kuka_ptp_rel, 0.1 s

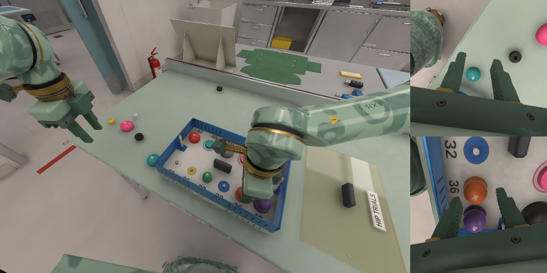R joints 112 26 -101 132 -117 95 -10, 348 -73 85, 0 0 -100, 100 -7 0, 48. L joints 102 78 -76 124 141 -126 6, 411 353 162, 1 0 -100, 100 8 1, 36. Torso joints 228. Base. Camera 192 11 457, 64 9 -76, 14 -99 0

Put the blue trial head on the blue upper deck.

R: PTP_REL {A1 1.60, A2 1.70, A3 -0.07, A4 -2.99, A5 1.86, A6 0.62, A7 -5.23}
L: PTP_REL {A1 -0.03, A2 0.09, A3 0.02, A4 0.01, A5 -0.02, A6 0.04, A7 -0.10}
